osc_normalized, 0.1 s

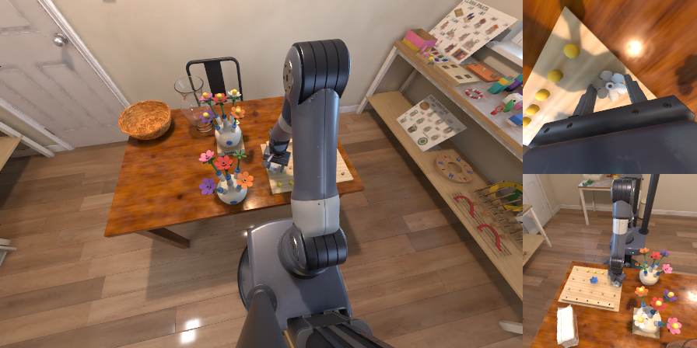R 441 19 37, 0 0 -100, 45 89 0, 53. Base. Head -8 60. Camera 8 145 745, 50 -7 -86, -13 -99 0

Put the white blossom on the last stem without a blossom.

[-0.002, 0.001, 0.068, 0.011, 0.001, 0.014, 0.19, 0.000, 0.000, 0.000, 0.000, 0.000]
